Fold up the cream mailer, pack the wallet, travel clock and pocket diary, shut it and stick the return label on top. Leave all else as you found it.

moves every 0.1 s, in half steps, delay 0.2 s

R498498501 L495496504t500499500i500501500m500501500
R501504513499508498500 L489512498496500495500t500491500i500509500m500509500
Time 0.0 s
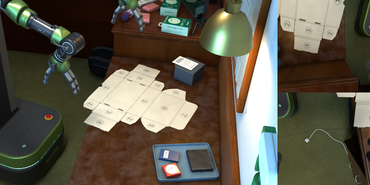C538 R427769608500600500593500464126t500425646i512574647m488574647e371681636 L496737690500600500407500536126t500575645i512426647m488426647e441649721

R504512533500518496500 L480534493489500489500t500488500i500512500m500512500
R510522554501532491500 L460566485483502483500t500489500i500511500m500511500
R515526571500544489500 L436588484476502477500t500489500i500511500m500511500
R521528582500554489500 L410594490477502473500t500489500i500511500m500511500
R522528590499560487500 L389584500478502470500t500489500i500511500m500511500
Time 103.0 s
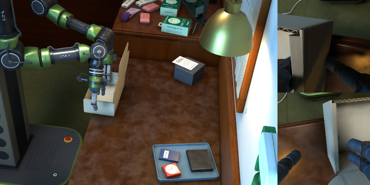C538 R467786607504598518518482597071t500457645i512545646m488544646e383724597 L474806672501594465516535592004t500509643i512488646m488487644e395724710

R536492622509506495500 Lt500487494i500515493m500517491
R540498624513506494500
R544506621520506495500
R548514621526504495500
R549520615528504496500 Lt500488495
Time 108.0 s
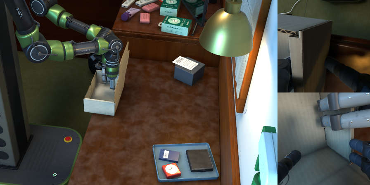C538 R485796658513587548518451585073t500456645i512547646m488546646e406722608 L474807672501594465516535592004t500508643i512488646m488487644e396724710

Ri500481500m500482501 L496480499t500502500i500498500m500498500
Ri500481499 L494460499t500503500i500497499m500498499
Ri500480499m500482500 L494438499t500503500m500497500
Rm500482500 L494424499i500497500
Rm500482500 L495416505500498500500i500498500m500501500
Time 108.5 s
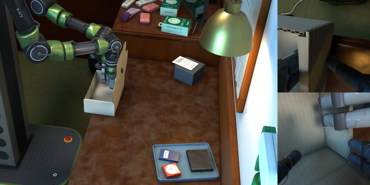C538 R485796658514587548518450585071t500456645i512545647m488545646e406722608 L473803672501593464516535592010t500512643i512485646m488484644e394724711

Rm500481500 L495416509500496500500t500503500i500497500
Ri500480499 L498426514502494500500t500505501m500500501
L500442516502492502500t500506502i500498501m500498502
L500464512t500505502m500497502
hold
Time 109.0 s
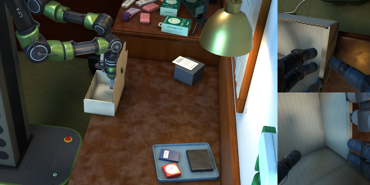C538 R485796658514587548518450585070t500456645i512544647m488544646e406722608 L472788673502594465514535593017t500516644i512481646m488483645e391724713

Rm500481500 Li500499500m500498501
hold
Ri500480498
Lt500501500
hold
Rm500481500
L504502499
L506502499
hold
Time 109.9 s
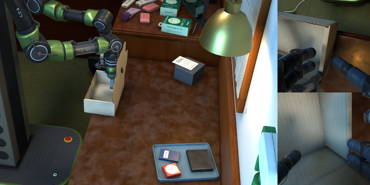C538 R485795658514587548518450585070t500456645i512543647m488543646e406722608 L471784675502594465512534593024t500521645i512480647m488480647e390724713

L504502499
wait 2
R496516497494500503500
R496502497498500500500
R496486499m500481500
R493470493492500503500
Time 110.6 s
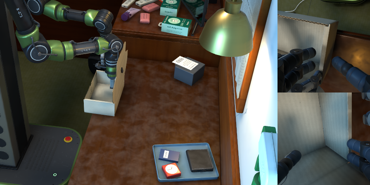C538 R485795658514587548518450585070t500456645i512543647m488543646e406722608 L472785675502594465512534593024t500521645i512480647m488480647e390724712

R482456470486500504500i500487498m500487499
R471446445482500502500i500496499m500496499
R457436419478500501500i500512501m500511500
R449430400478502501500i500516502m500516500 L497500496500498500500
R445428390484510500500i500515501m500515500 L500500472500490500500
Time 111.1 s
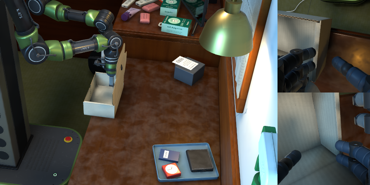C538 R484790654513588545518453587052t500456645i512525645m488526647e403723606 L473785675502594465512534593024t500521645i512480647m488480647e390724712

R444432382494522499500 L503500447499482504500
R444438378506534497500i500504500 L509502426499474506500
R445442374517546494500 L512504420497468506500
R450440377523554491500 L514510420495462505500
R455436387527562488500 L516518423490458503500
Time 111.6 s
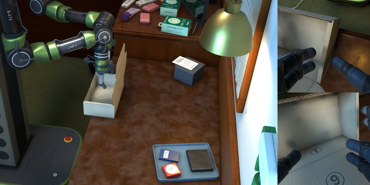C538 R474776633517592536526461588069t500456645i512542646m488542647e388725599 L473785669503594465504535594024t500521645i512480647m488480647e394724711

R469436399529566488500 L518532433486454498500
R484440411529568488500 L517548443483454494500
R506448421529570488500 L513564458485458492500
R527456426527570490500 L508574471487462492500
R549468427528572494500 L504580483491470493500
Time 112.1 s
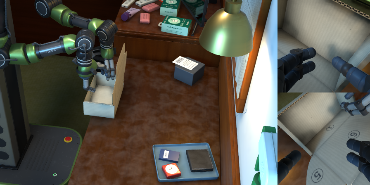C538 R467764611539583541554444563069t500456645i512543647m488543646e370723598 L477789654513591462478540589024t500521645i512480647m488480647e402725707

R571478422528574496500 L501580492494476497500
R590488420528574500500 L500566500
R604496416529574502500 L499548504
R612500417529572506500 L495530507
R614502419529568508500 L495520507
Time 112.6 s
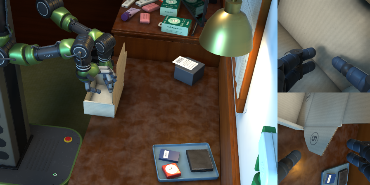C538 R478758596560574531572433519069t500456645i512543647m488543646e375724601 L478804650524588460462547580024t500521645i512480647m488480647e403724706

R616502418528566511500 L495518505t500505502
R617502420526564513500 Lt500507503
R619498422526564517500 Lt500509504
R619494422529564518500 Lt500511505
R621488422529566522500 L496512503t500512505
